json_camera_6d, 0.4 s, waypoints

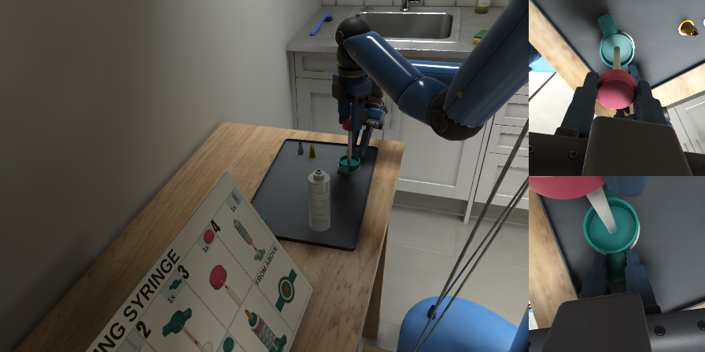R 253 -68 1205, -24 97 9, -84 -25 48, 21. L 218 -137 1108, 9 81 58, -46 -48 75, 39. Base. Camera 696, -9 -81 -58
{"right": {"position": [0.253, -0.068, 1.205], "rotation": [-0.487, -0.042, -0.873, -0.840, -0.251, 0.481], "gripper": 0.021}, "left": {"position": [0.218, -0.137, 1.108], "rotation": [-0.885, 0.331, -0.326, -0.456, -0.485, 0.746], "gripper": 0.039}, "base": [0.000, 0.000, 0.000]}

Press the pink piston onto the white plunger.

{"right": {"position": [0.252, -0.067, 1.206], "rotation": [-0.488, -0.040, -0.872, -0.839, -0.252, 0.481], "gripper": 0.000}, "left": {"position": [0.220, -0.125, 1.117], "rotation": [-0.885, 0.332, -0.326, -0.456, -0.486, 0.746], "gripper": 0.030}, "base": [0.000, 0.000, 0.000]}
